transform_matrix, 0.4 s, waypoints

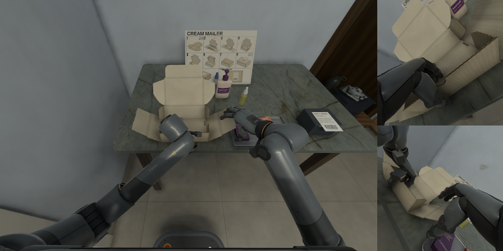R 511 -167 864, 37 21 -90, 79 44 43, 90, tips 17 -7 123, 28 98 125, 6 102 124, -18 102 121. L 547 51 768, 4 7 -100, -100 -2 -4, 52, tips 17 -8 124, 26 -78 124, 6 -76 124, -15 -71 121. Base. Head 0 50. Camera 126 1 1333, 64 0 -76, 0 -100 0
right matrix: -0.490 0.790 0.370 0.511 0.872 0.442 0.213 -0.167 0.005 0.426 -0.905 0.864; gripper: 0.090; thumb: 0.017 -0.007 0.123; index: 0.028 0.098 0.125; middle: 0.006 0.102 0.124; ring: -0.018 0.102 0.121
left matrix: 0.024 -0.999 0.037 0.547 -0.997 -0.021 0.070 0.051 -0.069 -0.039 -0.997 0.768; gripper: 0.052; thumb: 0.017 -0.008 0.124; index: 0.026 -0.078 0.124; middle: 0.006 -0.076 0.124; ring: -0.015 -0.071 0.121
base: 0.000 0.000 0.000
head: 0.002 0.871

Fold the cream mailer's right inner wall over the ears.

right matrix: -0.734 0.580 0.354 0.543 0.679 0.623 0.388 -0.223 0.005 0.525 -0.851 0.890; gripper: 0.052; thumb: 0.017 0.014 0.123; index: 0.026 0.078 0.125; middle: 0.006 0.082 0.124; ring: -0.016 0.082 0.121
left matrix: 0.023 -0.999 0.025 0.547 -0.997 -0.021 0.074 0.051 -0.073 -0.026 -0.997 0.762; gripper: 0.051; thumb: 0.016 -0.008 0.124; index: 0.026 -0.077 0.124
head: 0.002 0.869
